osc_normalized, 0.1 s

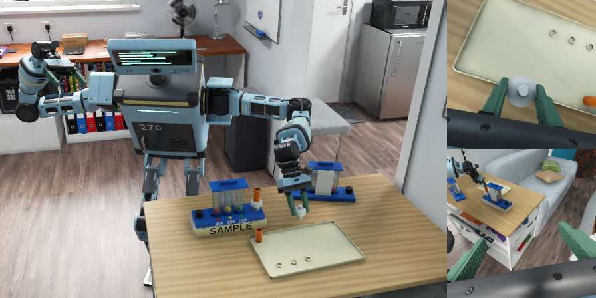R 306 -296 422, 58 70 -42, 81 -53 25, 110. L 559 571 80, 48 26 -84, 47 -88 0, 40. Base. Camera 1865 409 975, -89 -7 -46, -9 100 1

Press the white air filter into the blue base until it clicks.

[0.000, 0.000, 0.000, 0.000, 0.000, 0.000, -1.00, -0.121, -0.059, 0.062, 0.002, -0.003, -0.024, 0.48, 0.000, 0.000, 0.000]
